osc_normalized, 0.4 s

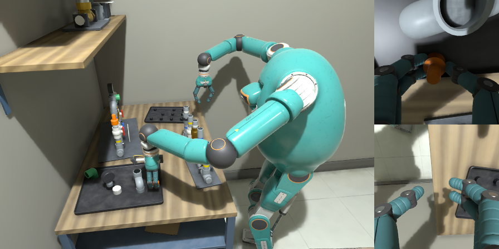R 405 -250 144, 1 0 -100, 95 31 1, 37, tips 0 -28 145, 12 26 146, -12 26 147. L 515 331 26, -1 -1 -100, 20 -98 1, 23, tips 0 19 144, 12 -21 146, -12 -20 146. Base. Camera 200 1087 745, 19 -85 -49, -98 -21 -3

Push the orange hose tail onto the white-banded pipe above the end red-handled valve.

[0.000, 0.000, 0.000, 0.000, 0.000, 0.000, 0.40, 0.000, 0.000, 0.000, 0.000, 0.000, 0.000, 0.000, 0.000, 0.000, -0.002, 0.000, 0.194, 0.000, 0.000, 0.000, 0.88, 0.000, 0.000, 0.000, 0.000, 0.000, 0.000, 0.000, 0.000, 0.000, 0.000, 0.000, 0.000]
